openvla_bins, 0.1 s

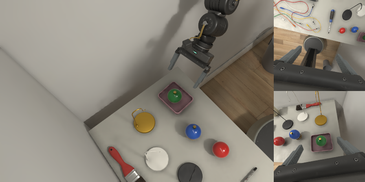R 175 -57 881, -37 77 52, -72 -59 37, 110. L 467 152 447, 12 42 90, -59 -70 40, 110. Camera 937, -12 -42 -90

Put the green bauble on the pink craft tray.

128 127 126 128 128 128 254 128 128 128 128 128 128 255
